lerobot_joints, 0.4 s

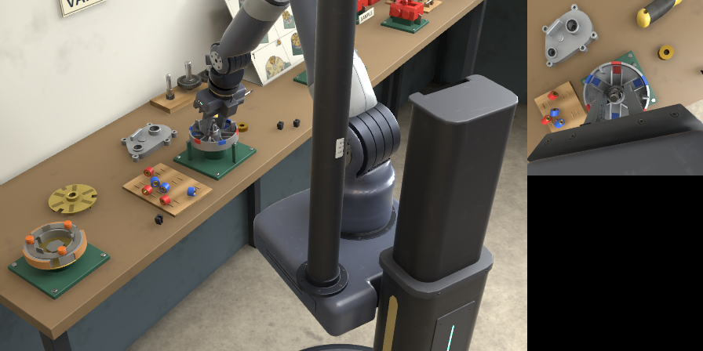R joints -12 34 107 0 18 1, 495 91 86, 34 7 -94, 20 -98 0, 34. Torso joints 526. Base. Camera -729 636 894, 71 -39 -58, -49 -87 -1
{"j1.pos": -11.8, "j2.pos": 34.5, "j3.pos": 107.3, "j4.pos": -0.3, "j5.pos": 17.8, "j6.pos": 0.5, "grip.pos": 31, "t1.pos": 525.8, "forward.pos": 0.0, "left.pos": 0.0, "turn_left.pos": 0.0}

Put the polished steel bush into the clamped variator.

{"j1.pos": -12.0, "j2.pos": 31.9, "j3.pos": 106.9, "j4.pos": -0.6, "j5.pos": 20.8, "j6.pos": 1.0, "grip.pos": 23, "t1.pos": 525.7, "forward.pos": 0.0, "left.pos": 0.0, "turn_left.pos": 0.0}
